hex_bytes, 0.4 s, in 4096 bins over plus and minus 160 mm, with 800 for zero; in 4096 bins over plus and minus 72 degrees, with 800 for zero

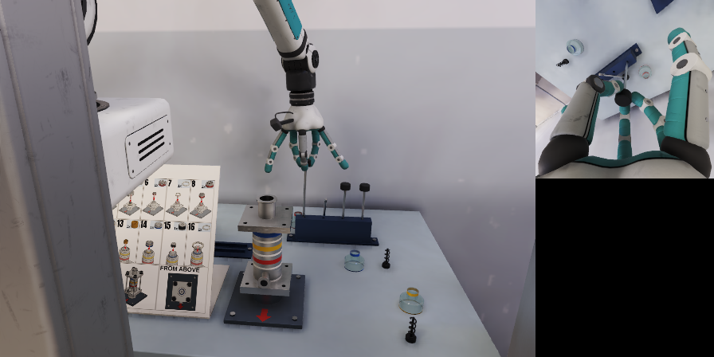R 91 307 971, 6 100 -3, 13 2 99, 19, tips 0 -16 146, 89 -29 145, 9 14 145, -11 16 145, -97 -32 142. Base. Camera 520, 0 34 94, 100 1 0

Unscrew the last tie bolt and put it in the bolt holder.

81C80198B800800800FFF80083B7E08008008007E37CD7E38267D97E5800800800800800800
